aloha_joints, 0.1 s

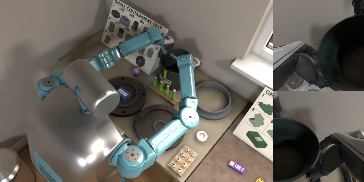R joints 95 11 -65 59 44 -75 59, 740 -78 894, 4 18 -98, 98 -21 0, 80, tips 12 -1 124, 19 94 125, 4 95 125. L joints 93 1 -47 41 29 -74 23, 766 100 896, 2 9 -100, -100 8 -2, 78, tips 12 -1 124, 19 -95 125, 4 -93 125. Torso joints 173. Base. Camera -149 -501 2050, 43 38 -82, 67 -74 0
[1.630, 0.012, -0.827, 0.721, 0.508, -1.289, 0.408, 0.81, 0.012, -0.001, 0.124, 0.019, -0.095, 0.125, 0.004, -0.093, 0.125, 1.653, 0.196, -1.143, 1.031, 0.774, -1.302, 1.035, 0.83, 0.012, -0.001, 0.124, 0.019, 0.094, 0.125, 0.004, 0.095, 0.125, 0.173, 0.000, 0.000, 0.000]

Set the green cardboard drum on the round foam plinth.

[1.631, 0.007, -0.827, 0.723, 0.510, -1.289, 0.410, 0.63, 0.015, -0.006, 0.125, 0.020, -0.089, 0.127, 0.004, -0.091, 0.125, 1.654, 0.191, -1.143, 1.031, 0.776, -1.298, 1.035, 0.83, 0.016, 0.000, 0.124, 0.022, 0.094, 0.125, 0.004, 0.095, 0.125, 0.173, 0.000, 0.000, 0.000]
